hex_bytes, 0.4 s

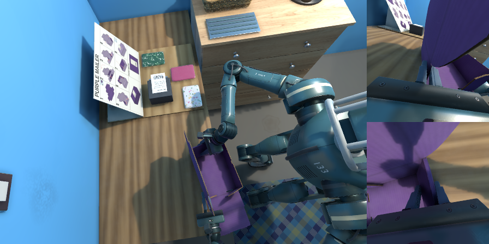R 37 996 232, -48 86 -17, -27 3 96, 34. L 46 986 26, -18 13 98, 98 -1 18, 7. Base. Camera 1822, -5 94 35, 100 5 0

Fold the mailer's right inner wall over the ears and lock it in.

82681282282D8197CECE7800800800800800800F31800800800
